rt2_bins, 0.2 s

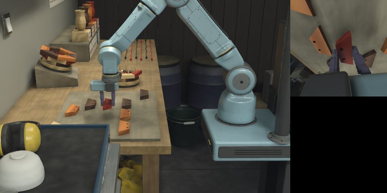R 556 36 71, 0 0 -100, 100 -1 0, 30. Camera 429 1436 603, 0 -94 -34, -100 0 0

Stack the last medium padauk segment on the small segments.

0 127 100 147 128 128 111 252
